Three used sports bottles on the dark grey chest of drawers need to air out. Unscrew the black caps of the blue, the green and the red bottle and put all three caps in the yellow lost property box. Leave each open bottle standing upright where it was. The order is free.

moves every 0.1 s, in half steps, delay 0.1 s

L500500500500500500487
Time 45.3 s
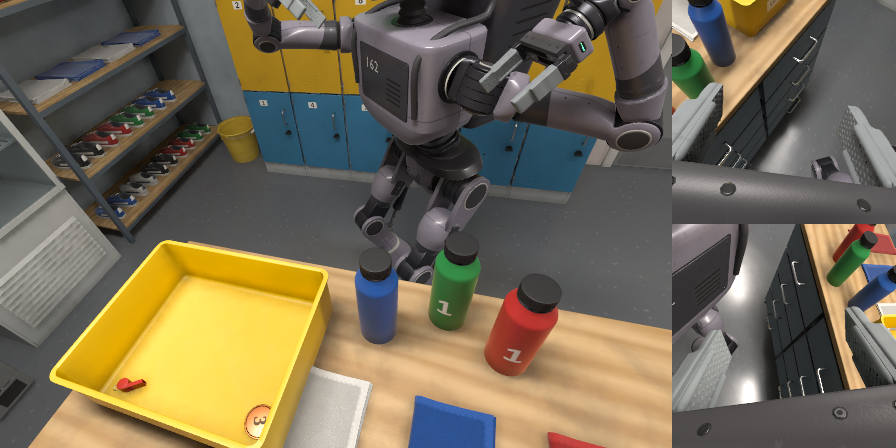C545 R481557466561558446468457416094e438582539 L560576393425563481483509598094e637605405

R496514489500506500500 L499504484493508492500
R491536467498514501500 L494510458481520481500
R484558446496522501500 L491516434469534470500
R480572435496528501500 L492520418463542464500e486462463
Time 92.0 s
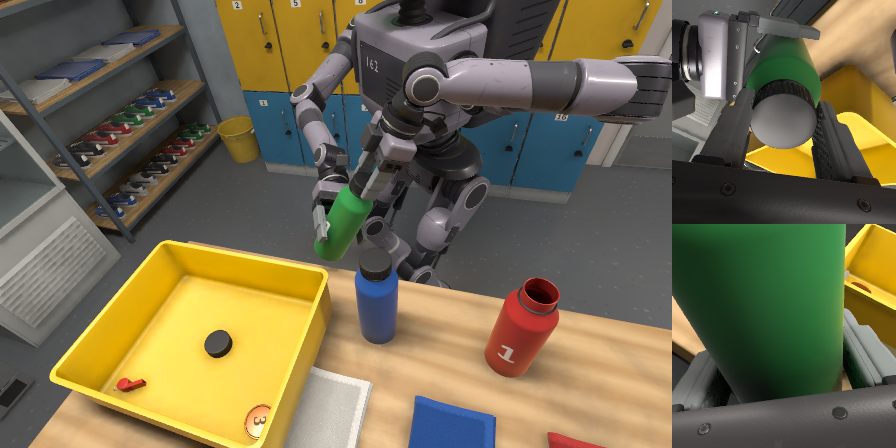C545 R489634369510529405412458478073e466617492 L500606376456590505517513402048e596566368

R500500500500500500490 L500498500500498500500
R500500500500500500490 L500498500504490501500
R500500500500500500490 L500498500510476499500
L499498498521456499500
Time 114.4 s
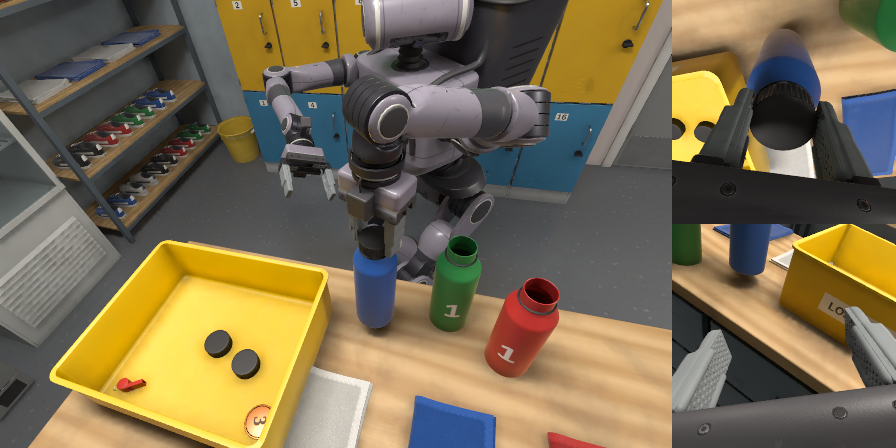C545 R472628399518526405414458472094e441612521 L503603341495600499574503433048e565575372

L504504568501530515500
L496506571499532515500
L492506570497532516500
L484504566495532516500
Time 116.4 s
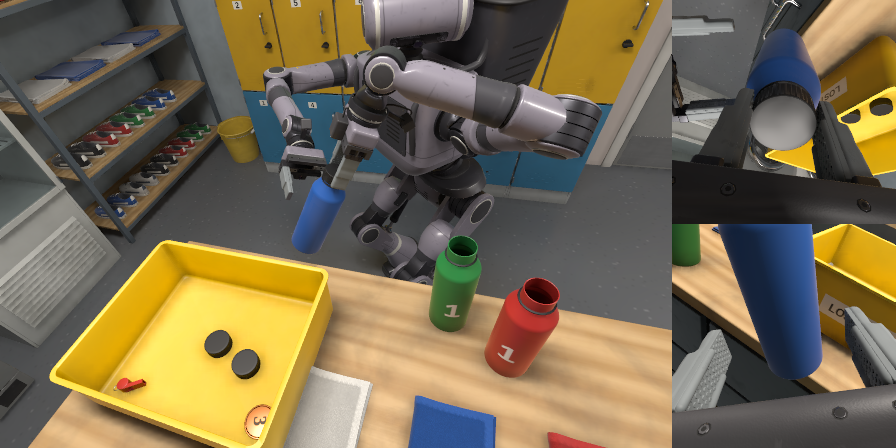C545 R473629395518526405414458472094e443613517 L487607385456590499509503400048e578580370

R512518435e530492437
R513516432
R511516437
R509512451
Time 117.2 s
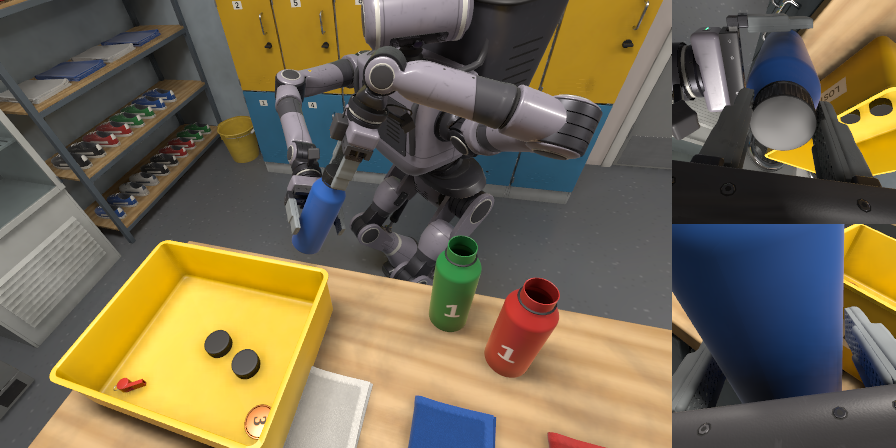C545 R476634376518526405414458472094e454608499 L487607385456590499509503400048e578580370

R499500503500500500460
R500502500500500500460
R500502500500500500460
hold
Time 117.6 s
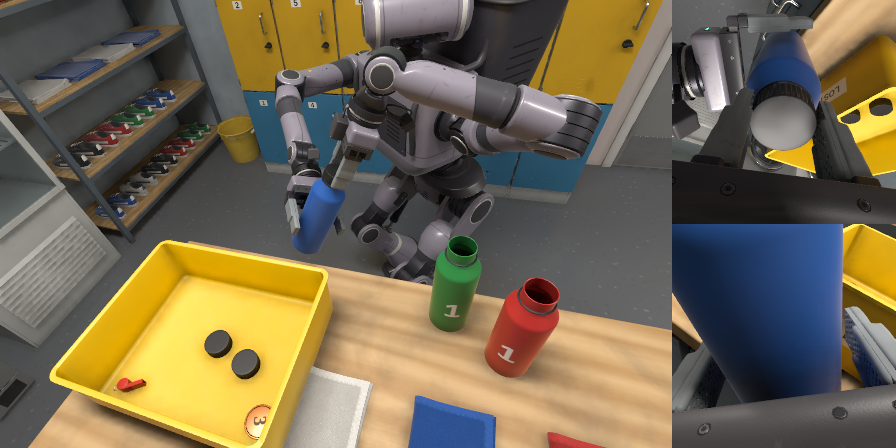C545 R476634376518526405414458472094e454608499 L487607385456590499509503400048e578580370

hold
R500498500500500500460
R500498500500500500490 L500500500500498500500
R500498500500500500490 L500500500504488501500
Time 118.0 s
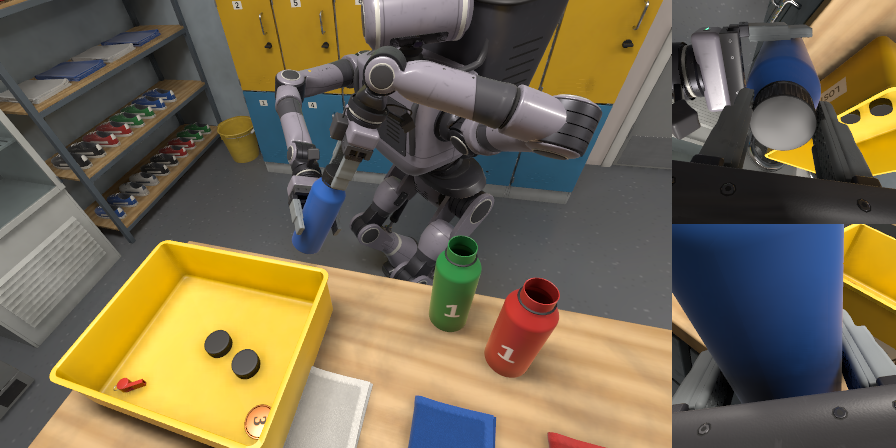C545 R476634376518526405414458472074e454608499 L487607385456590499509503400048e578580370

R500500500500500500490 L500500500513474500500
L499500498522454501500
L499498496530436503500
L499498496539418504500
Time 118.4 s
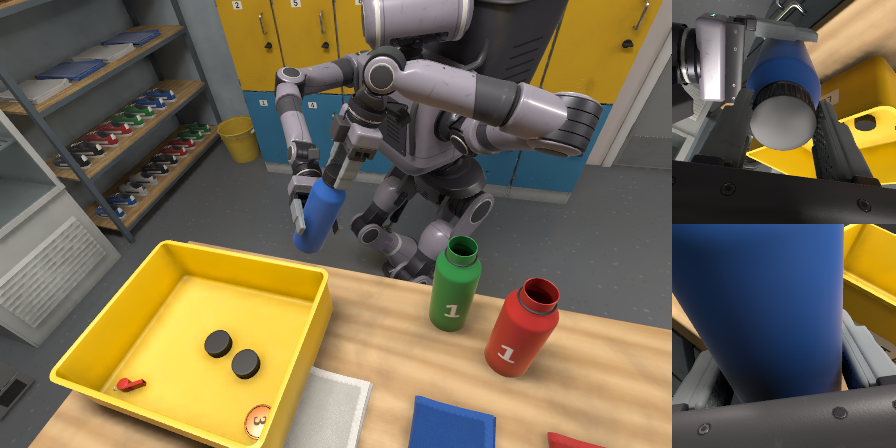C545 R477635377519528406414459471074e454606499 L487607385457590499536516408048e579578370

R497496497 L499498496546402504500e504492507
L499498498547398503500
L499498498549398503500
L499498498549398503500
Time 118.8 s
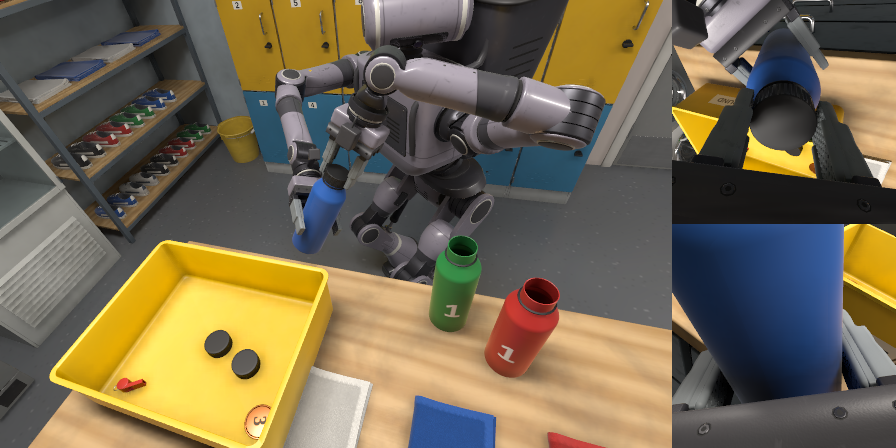C545 R476635376518527406414457471074e454608499 L487606385456590499584540463048e580576372

L499498498549396503500
L499498498549396503500
L501500497549398503500e506486513
L501500497549400503500
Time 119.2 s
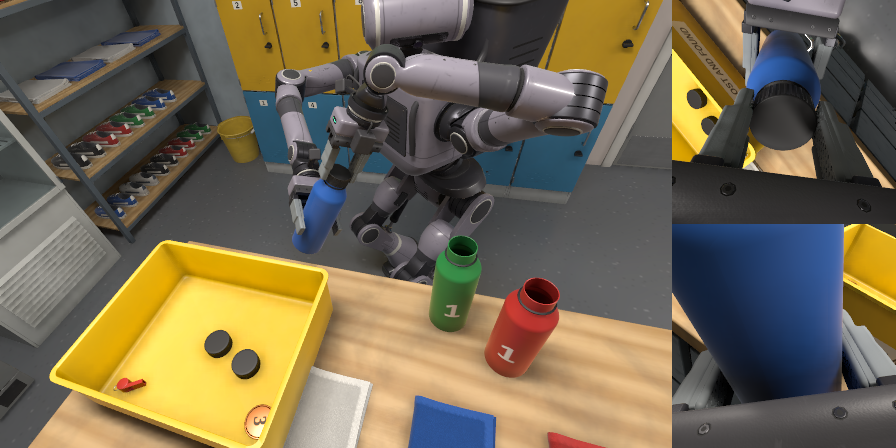C545 R477635376518527406414457471074e454608499 L487606385456590499581540544048e581572375

L501500497549398503500
L502498499549398503500
L502500499551398502500
L502500499551398502500
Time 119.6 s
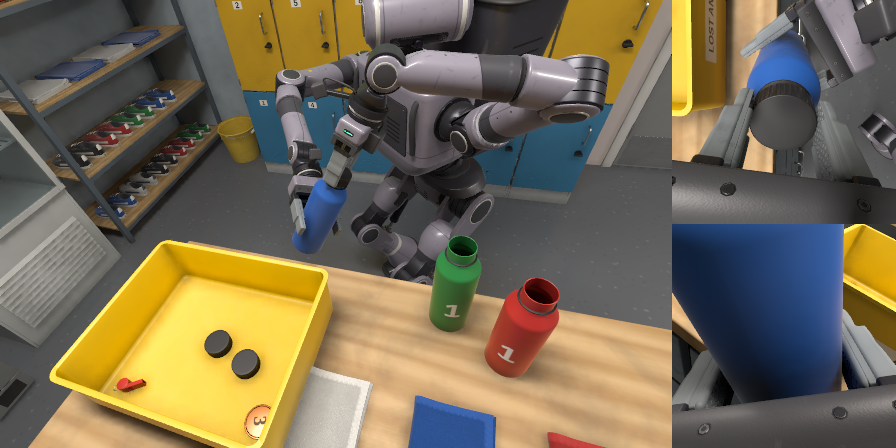C545 R477635376518527405415456471074e454608499 L487606385456590499526514596048e583568380

L502500499551398502500
L503500501549398501500e503486514
L503500501549398501500e500498500
L503500501551400502500e501498502
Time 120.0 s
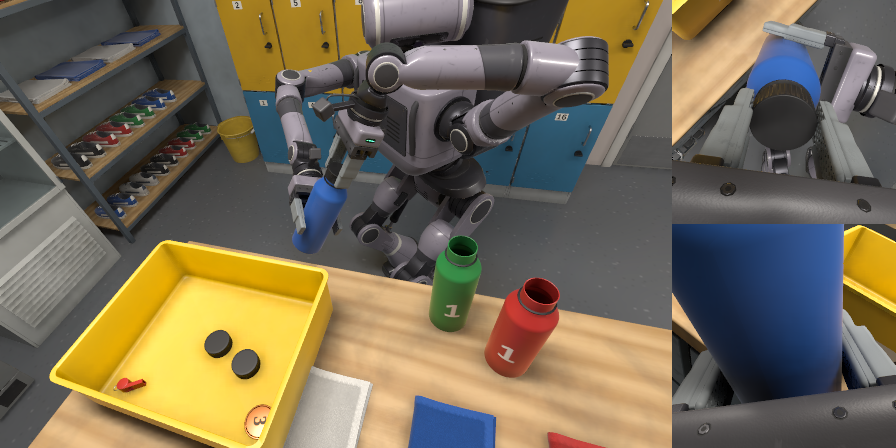C545 R477634376519526405415456471074e454608499 L487606385456590498454479586048e583565383

L503500501551400502500e501498504
L503498503551398502500e501500502
L503498501551398502500e500500500
L503498501551400502500e500500500
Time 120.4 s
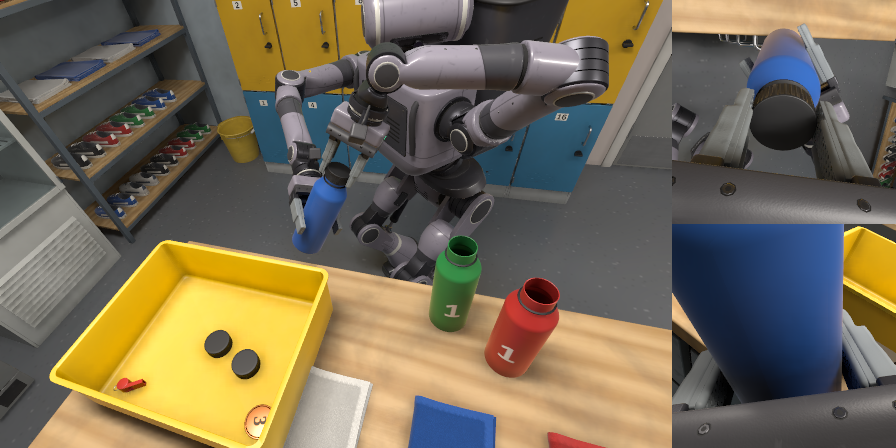C545 R477634376519526405415456471074e454608499 L488606385456590498412457521048e584565383

L503496503551400502500e501500502
L503496503549400503500e501498502
L503496501547406501500e500500500
L501498502530440501500
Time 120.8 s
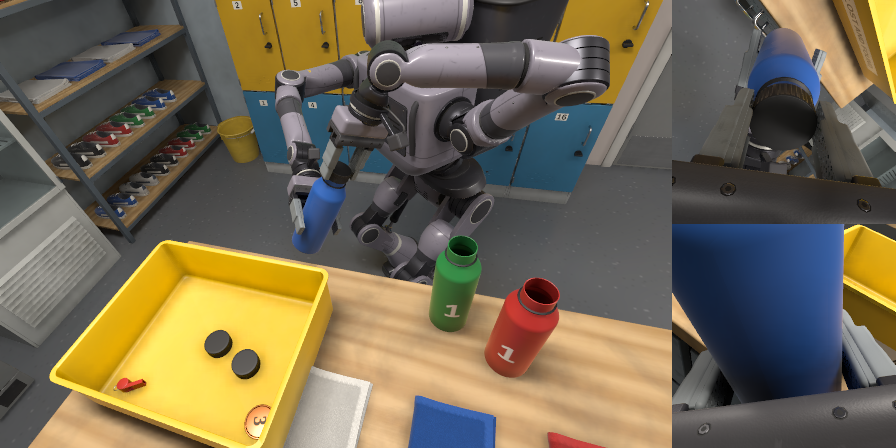C545 R476634376518526405414457472074e454608499 L488605385456590498426462445048e584564383

L500502500513478500500
L501500502
hold
L502498499
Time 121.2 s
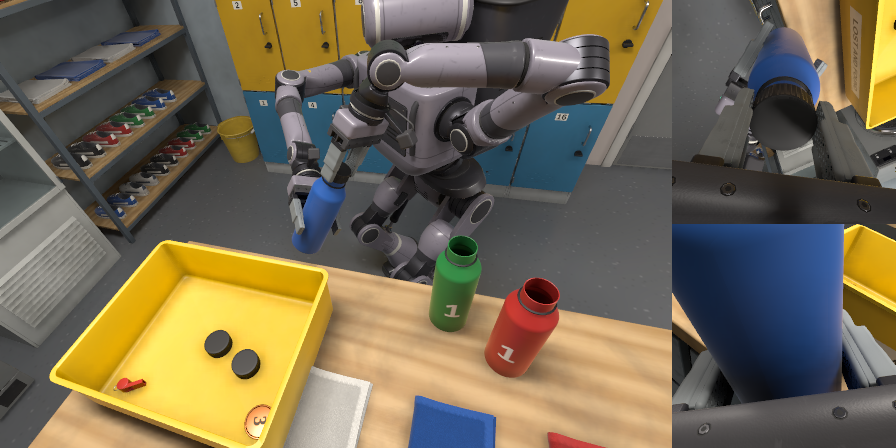C545 R476634376519526405414457472074e454608499 L488605385456590499432466435048e584564384

L506486498498502501500
L510474492496506501500
L508472472485518501500
L497480446473534502500
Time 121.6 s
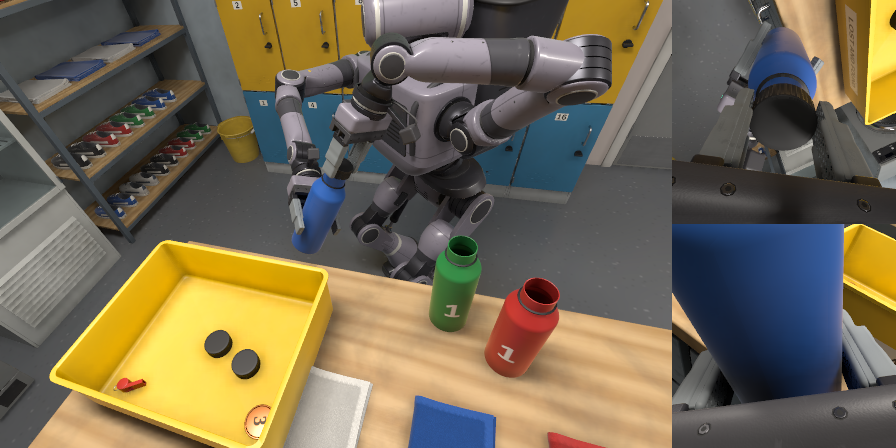C545 R476634376518526405414458472074e454608499 L489600383455589497428462442048e585565383

L475502424465546501500
L452524413460552501500e459524465
L432544415462548500500
L421556421465542501500
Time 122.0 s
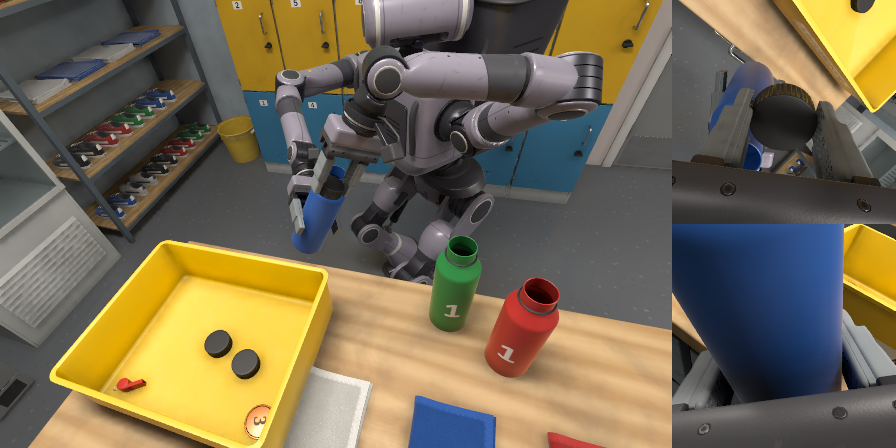C545 R476634376518527405414458472074e454608499 L481604366453588491414452481048e577569377

R503500501500500494500 L413560423466540501500
R502498499499500485500 L412560426466540499500
R500498500499500479500e499510503 L412562426466540499500
R500498500501500478500 L415562427468538498500
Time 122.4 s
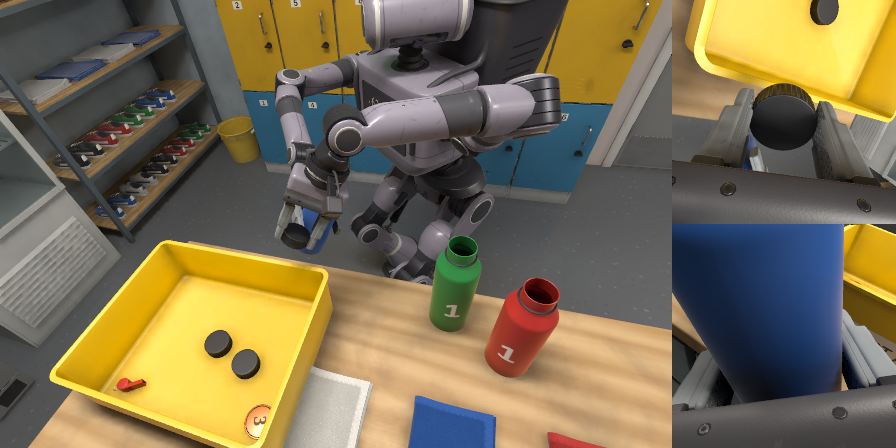C545 R477634376520525405410465472074e454608499 L463617350450585484414453519048e561574373

R501500502501500477500 L418568430470534497500e415550486
R500500500500500475500 L424578437474528498500
R500498500500500475500 L439590449483518499500
R500498500501500477500 L449596460492510501500
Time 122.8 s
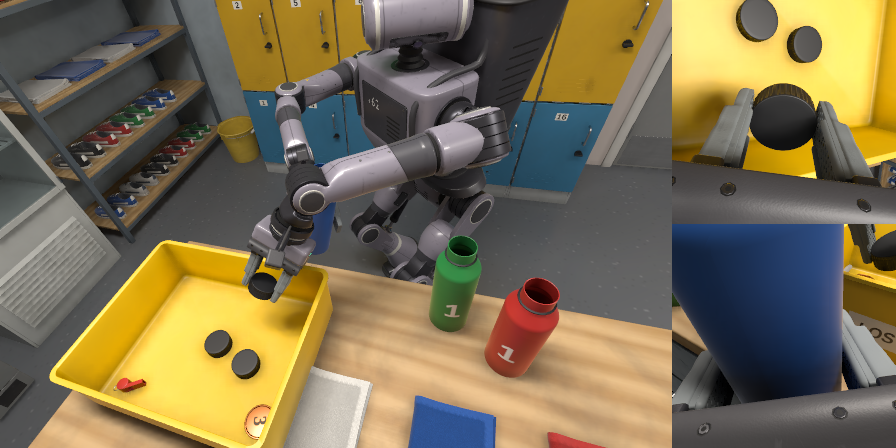C545 R477634376525521405406483472074e452620500 L447634336449583480419460544048e544585371

R503498501501500477500 L463594472
R502500499501500478500 L475584483
R502500499501500483500 L487562494
R502498499500500487500 L496540499
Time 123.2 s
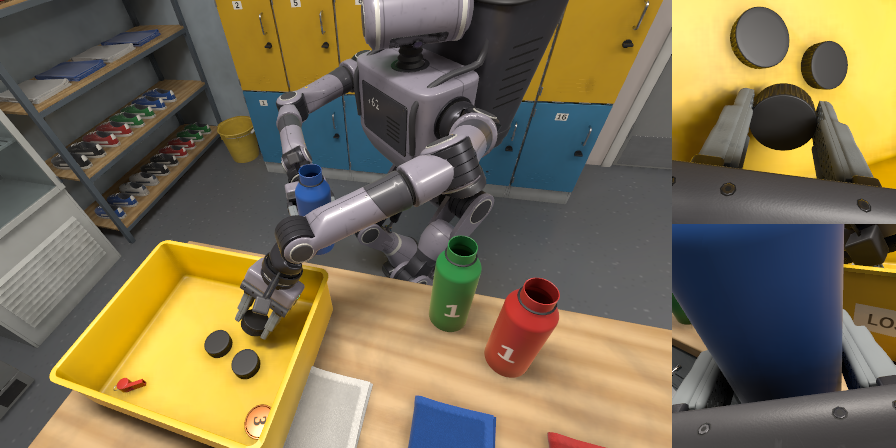C545 R477634376528518406404497471074e452626500 L442652332448583480420461546048e536594370

L500518500
hold
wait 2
L500500500500500500515
hold
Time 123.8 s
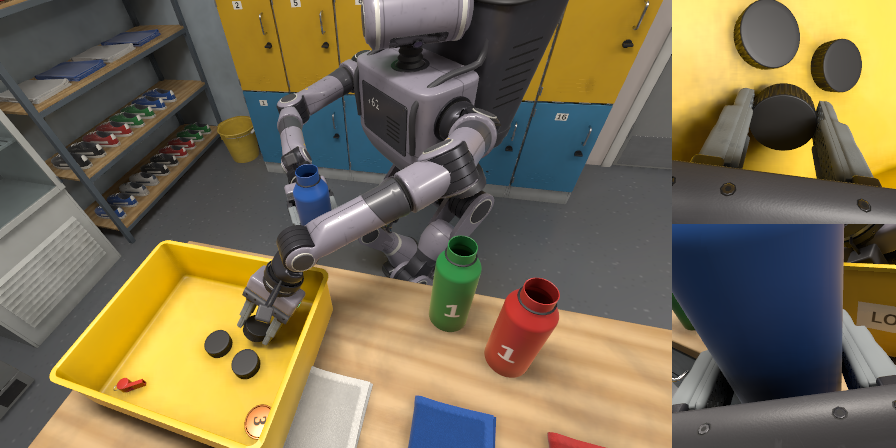C545 R477633376528517406404500472074e453626500 L442654332448583480420460545048e536595370

hold
hold
hold
hold
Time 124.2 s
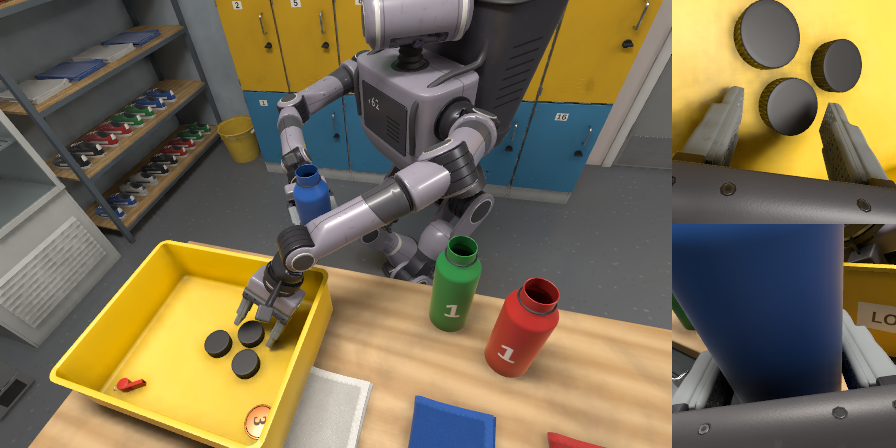C545 R477633376528517406404500472074e453626500 L442654332448583480420460545063e536595370

L500486500
L500462500
L503438508500502500500
L508424518499504498500
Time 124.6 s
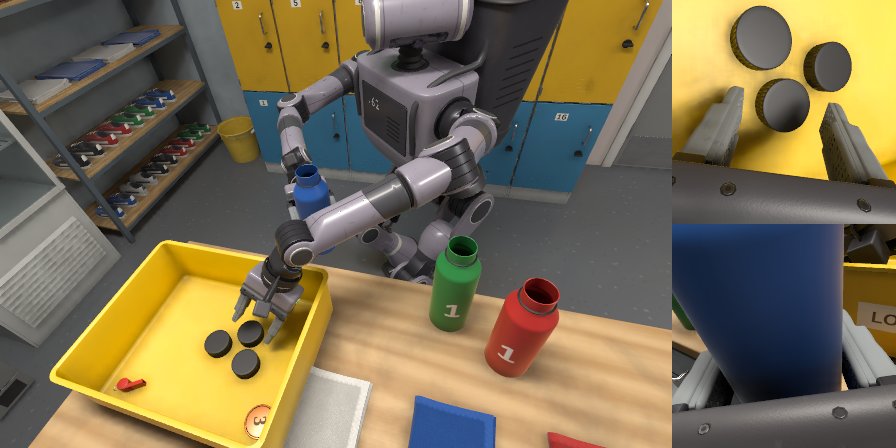C545 R477633376528517406404500472074e453626500 L442647332448583480420461546063e537592371

L518416534499510496510e528462503
L528412552499518496500
L536412564497524497500
L539412573497526499500
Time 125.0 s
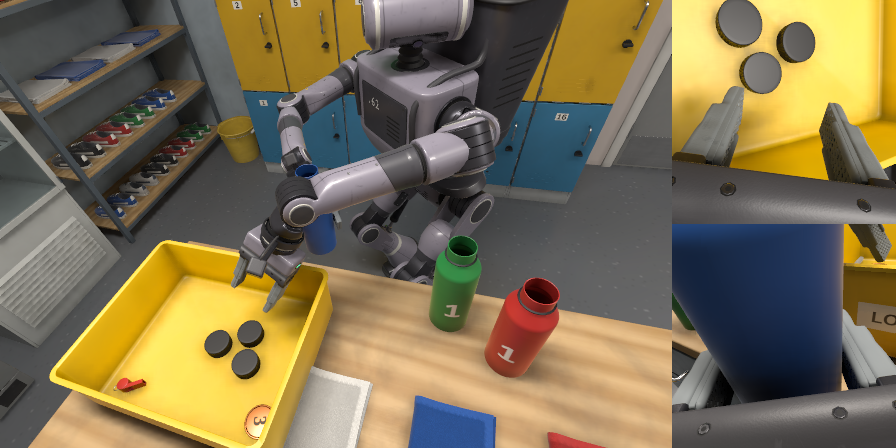C545 R477633376528517406404500472074e453626500 L447629342447584485425463556073e545583371

L540414577497528499500
L543414578496528501500
L543416578494530502500
L545418580492530501500
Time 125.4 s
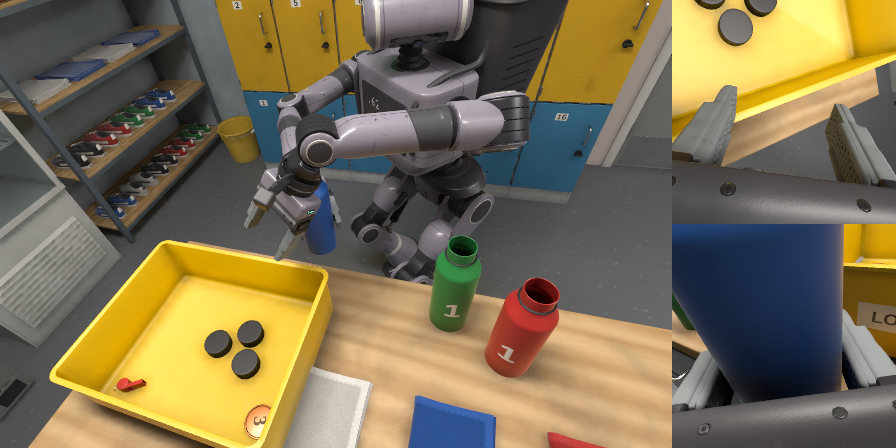C545 R477633376528517406404500472074e453626500 L456610359445583493439465571073e557575373

L550424580487530498500e546478510
L555428583482530496500e542478513
L561444581475528489500e535472522
L566462577470524480500e527466529
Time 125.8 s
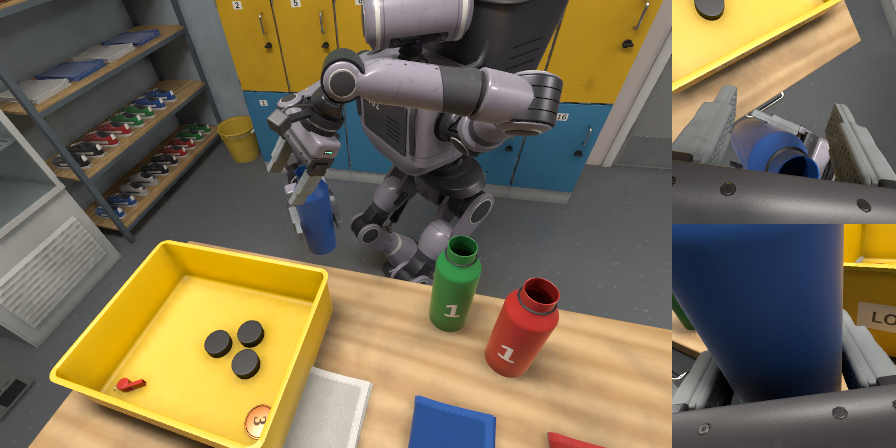C545 R477633376528517406404500472074e453627500 L468595376446584494455478586073e567570376

L557484563471520476500
L537508542476514478500
L515530520484508484500
R500500500 L495542504
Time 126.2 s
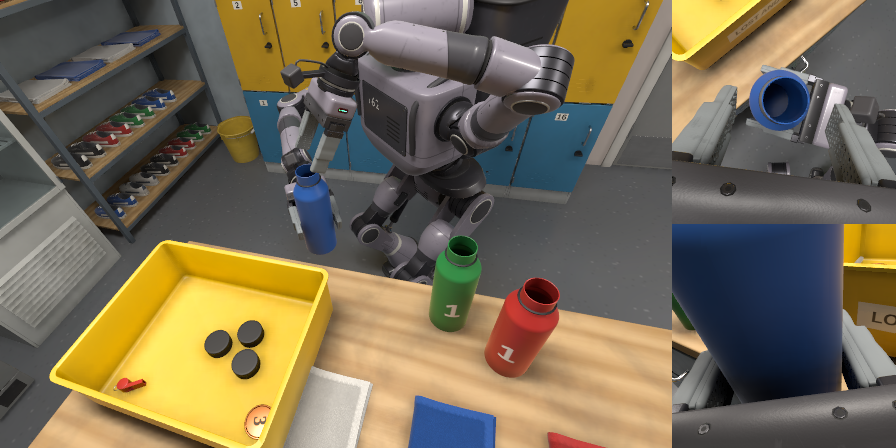C545 R477633376528517406404500472074e453626500 L476596385457589483463500593073e569565381

L484542495
L483532493
L491518497500500500493
L497508499
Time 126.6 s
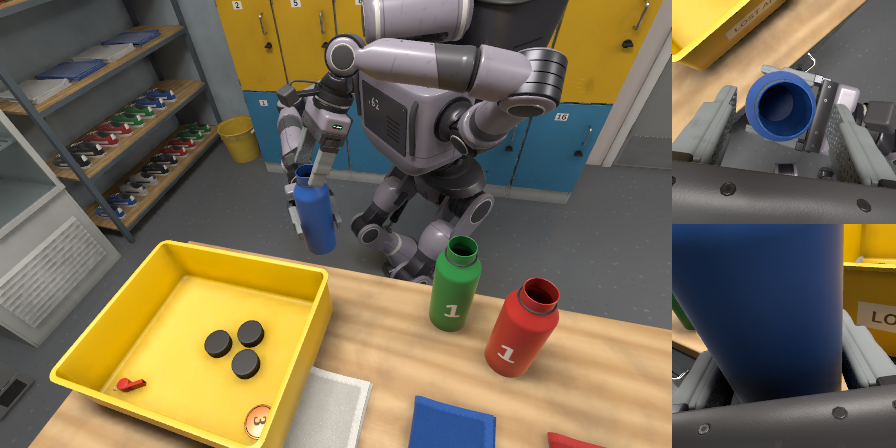C545 R477633376528517406404500472074e453626500 L474603384458589483463500593073e567566380

L500502500500500500493
hold
hold
L500500500500500500493
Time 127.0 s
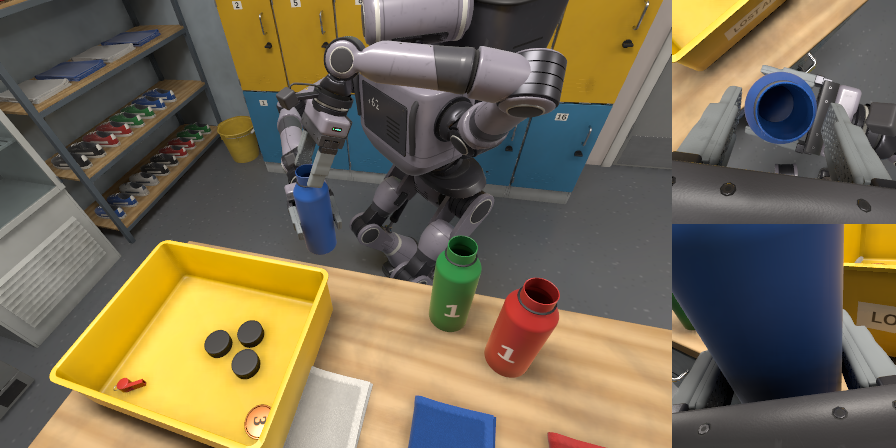C545 R477633376528517406404500472074e453626500 L474603384458589483463500593066e567566380

hold
L500500500500500500493
hold
L500500500500500500493
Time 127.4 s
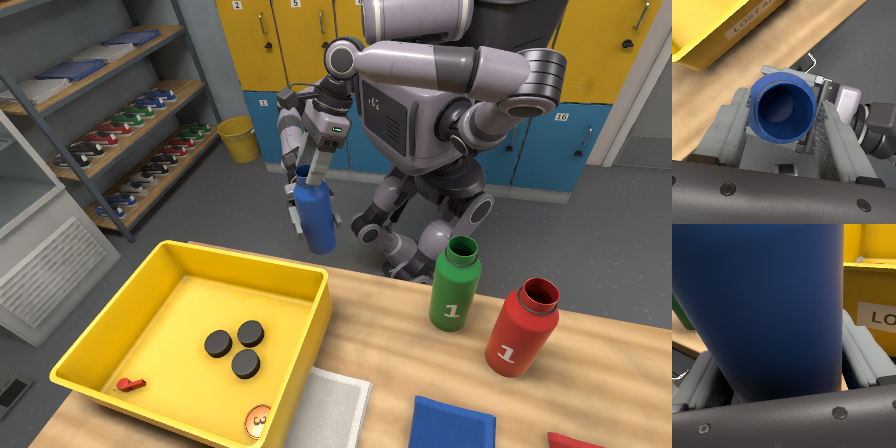C545 R477633376528517406404500472074e453626500 L474603384458589483463500593052e567566380

hold
L500500500500500500493
hold
hold
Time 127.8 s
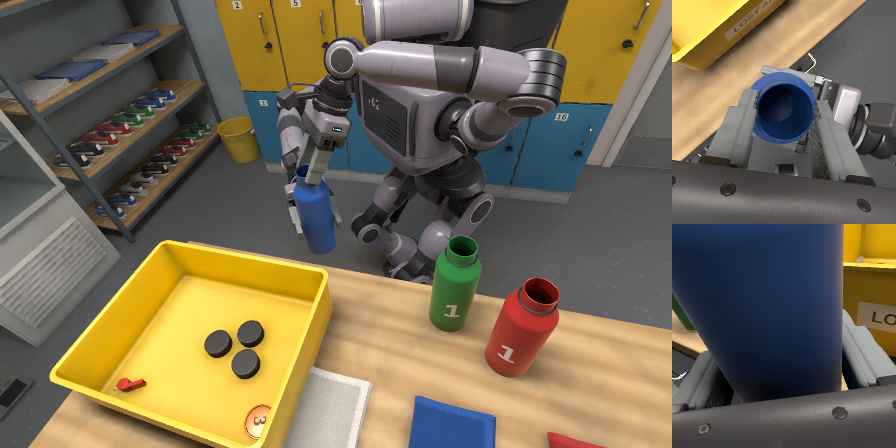C545 R477633376528517406404500472074e453626500 L474603384458589483463500593043e566566380

hold
L500500500500500500493
hold
hold
R500500500500500500520
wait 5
R497498516
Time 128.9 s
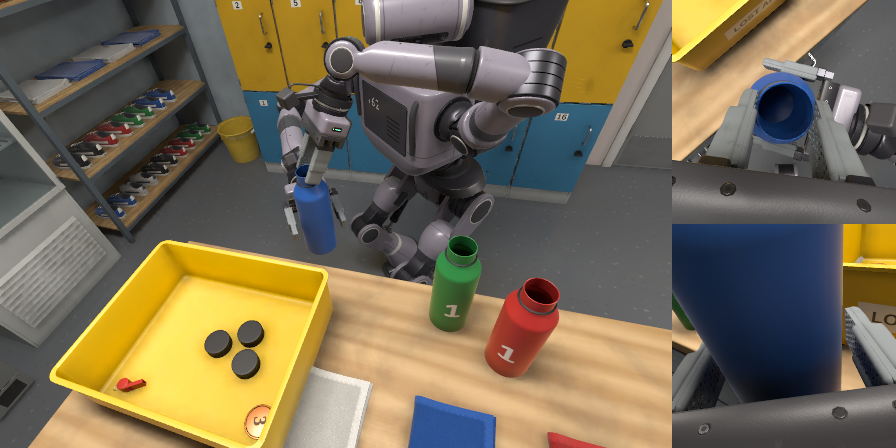C545 R477633376528517406404500472094e453626500 L474603384458589483463500593043e566566380

R489492542
R480486566 L508498487500496500500
R478484579 L525500462501488497500
R480486574 L542502437501478497500
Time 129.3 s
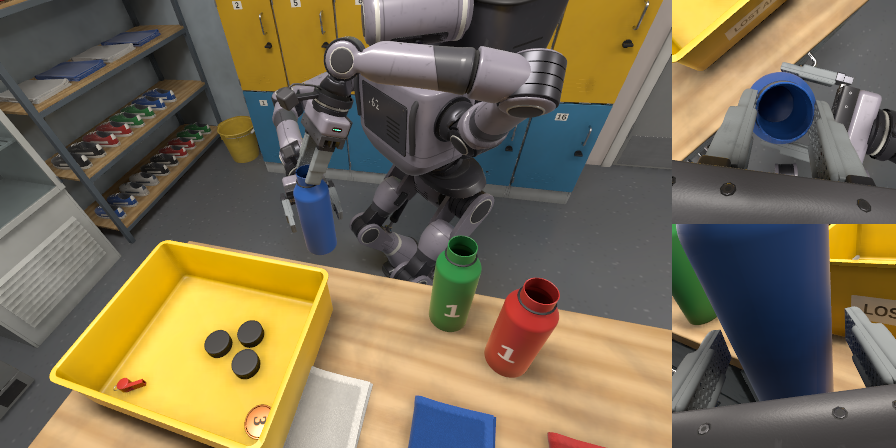C545 R474632386528517405404500472094e445619512 L475603382459589482461500592043e568566379

R484488560500498500500 L555502423501472496500e538520481
R491494537 L561502417503470495500
R497498516 L561504412503470497500
L559504411499470498500
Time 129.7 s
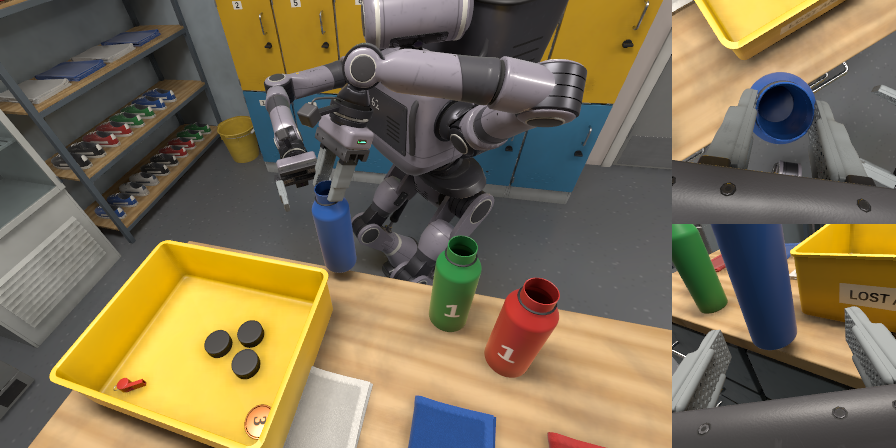C545 R471630397528517406404500471094e441618520 L486603366466591476443500582043e577571375

L554502408497468499500
L544502405498468501500
L539504403497470503500e513522487
L530508412497474503500
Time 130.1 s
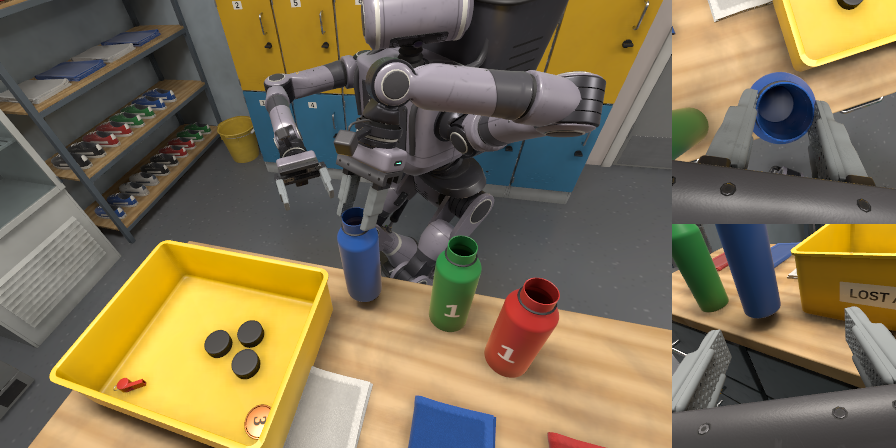C545 R471630397528517406404500471094e441618520 L497604346472591468426501568043e582575373

L522514432497478503500
L513518456497486503500
L505522477
L502522493498498501500
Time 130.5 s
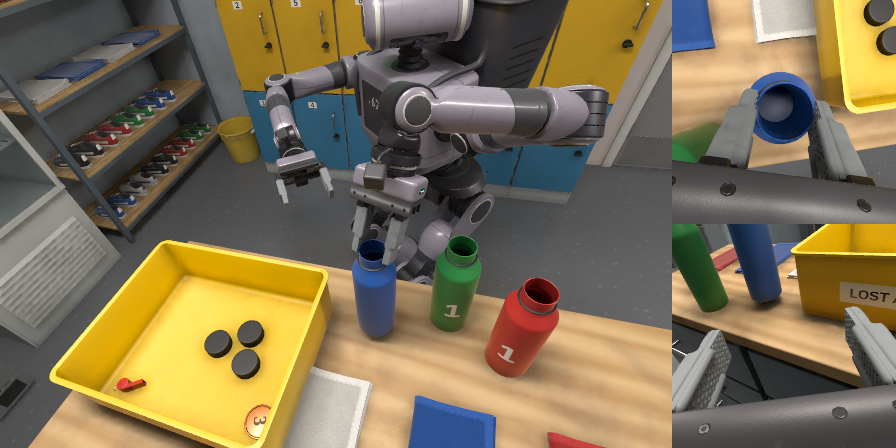C545 R471630397528517406404500471094e441618520 L501607333474589463418500557043e583578372

L500518500
L500510500
L500504500
hold
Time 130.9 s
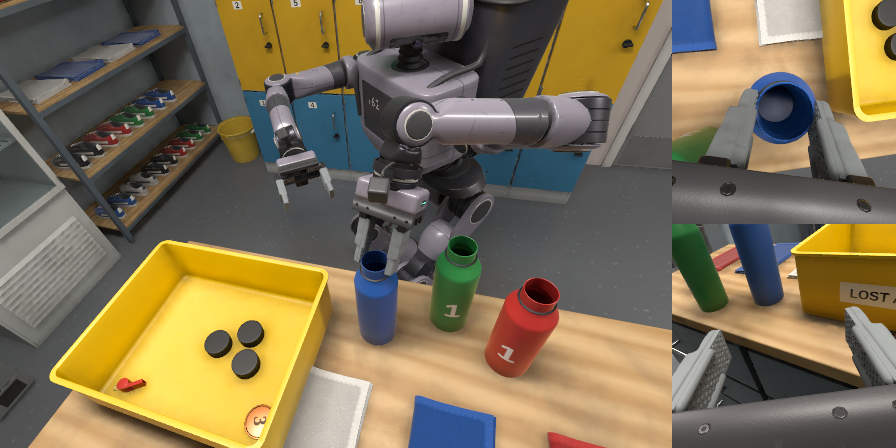C545 R471630397528517406404500471094e441618520 L501611333474589462418500557043e583579371

hold
L501500502500500500532
hold
hold
hold
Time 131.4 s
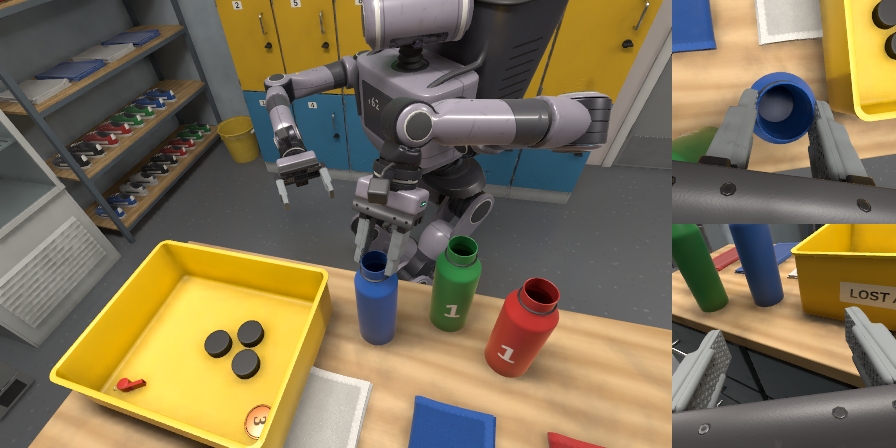C545 R471630397528517406404500471094e441618520 L501611333475589462418500557043e583579371

hold
hold
hold
hold
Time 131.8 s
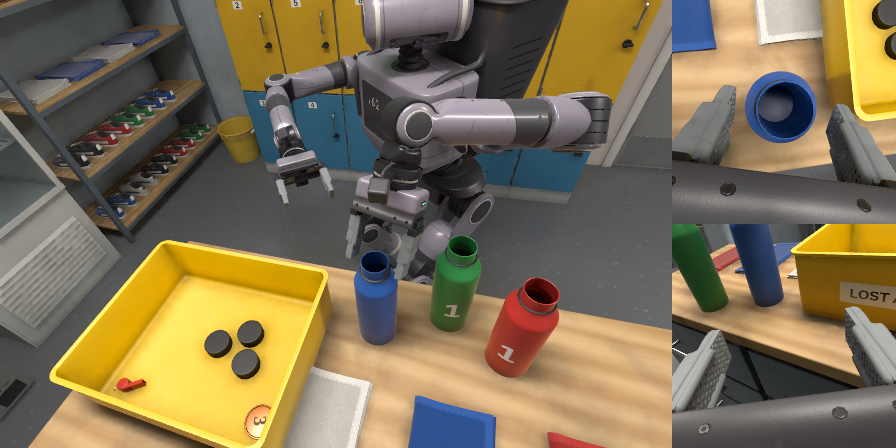C545 R471630397528517406404500471094e441618520 L501611333474589462418500557075e584579371

L501486504
L508464510
L515444520
L521434533
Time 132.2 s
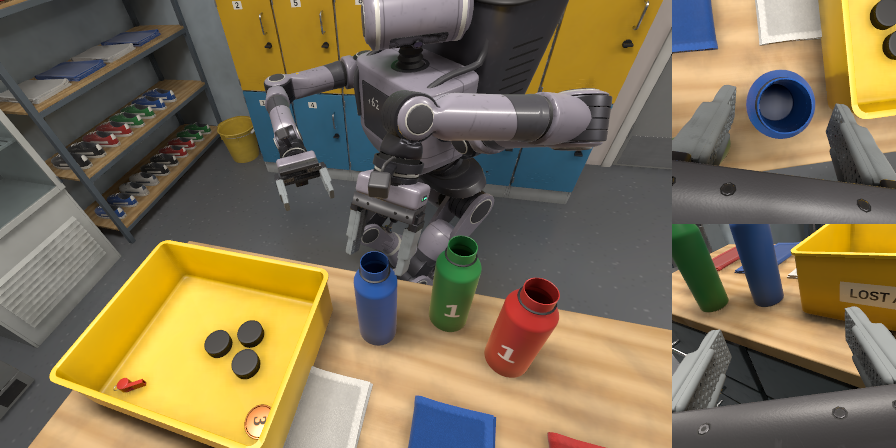C545 R471630397528517406404500471094e441618520 L502606334474589462418500557075e584577373

L530432545500500500519
L537438555e524488515
L537454553
L529468543
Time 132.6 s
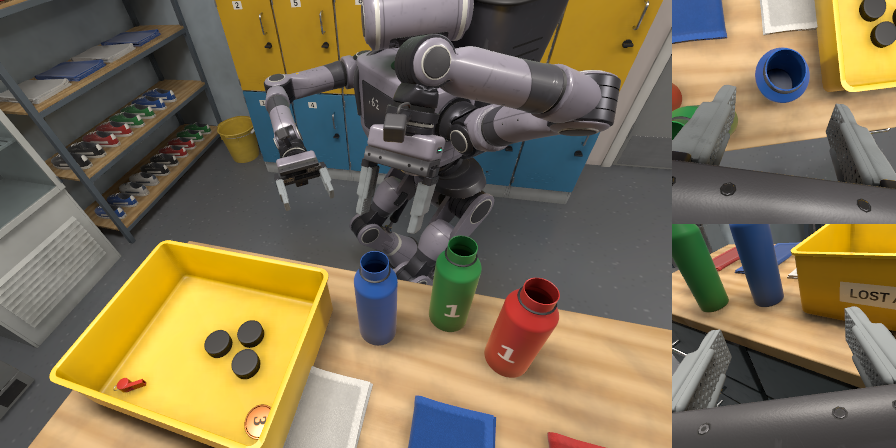C545 R471630397528517406404500471094e441618520 L509592344474589462418500557075e589574376

L520482527
L509492514
hold
hold
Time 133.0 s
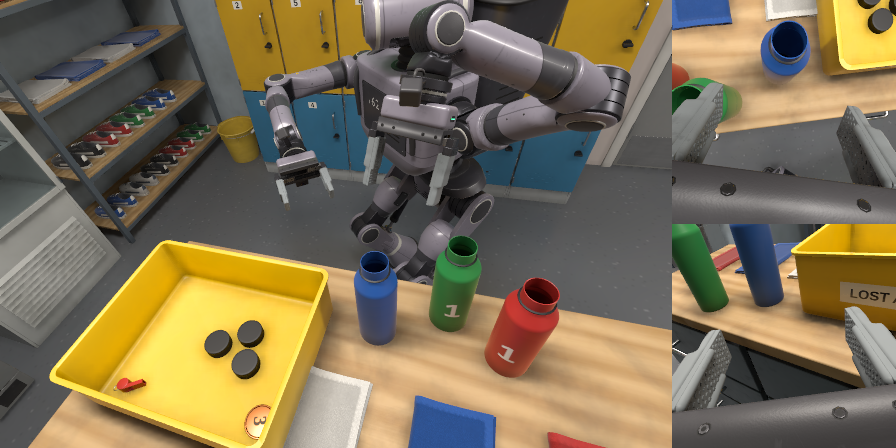C545 R471630397528517406404500471094e441618520 L513589349474589462418500557094e590573377

hold
hold
hold
hold
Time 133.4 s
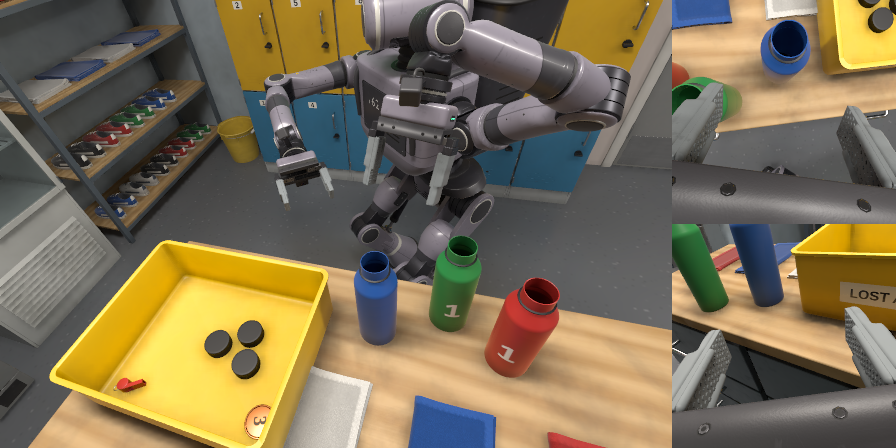C545 R471630397528517406404500471094e441618520 L513589349475589462418501557094e590573377

hold
hold
hold
